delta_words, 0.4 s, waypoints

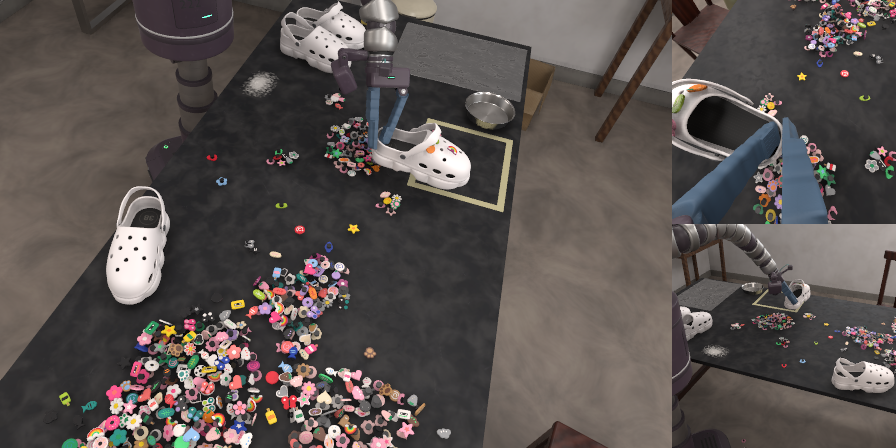R 172 861 966, 4 82 -58, -98 -6 -16, 8. Camera 1733, 7 77 63, 100 -9 0

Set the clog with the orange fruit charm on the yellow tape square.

R right 119 down 18 away 44 tipnear 1 ccw 20 tipright 1 close 7
